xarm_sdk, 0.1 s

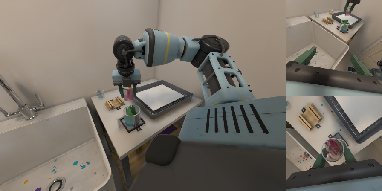R 459 -373 166, 11 -13 -99, -76 -65 0, 49. L 448 86 165, 14 -86 -50, -99 -17 1, 110. Base. Head -58 32. Camera 186 -76 405, 46 -72 -52, -84 -54 0
right.set_servo_cartesian([459.0, -372.9, 165.5, 179.8, -9.8, -49.2])
right.set_gripper_position(375)
left.set_servo_cartesian([448.0, 85.8, 164.6, 178.7, -60.1, -79.3])
left.set_gripper_position(850)
base.move(0.0, 0.0, 0.0)
head.move(-57.6, 31.6)

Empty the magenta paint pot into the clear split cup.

right.set_servo_cartesian([512.0, -412.3, 149.2, 180.3, -16.5, -47.8])
right.set_gripper_position(353)
left.set_servo_cartesian([447.8, 86.0, 164.9, 178.7, -60.1, -79.3])
head.move(-57.4, 31.7)
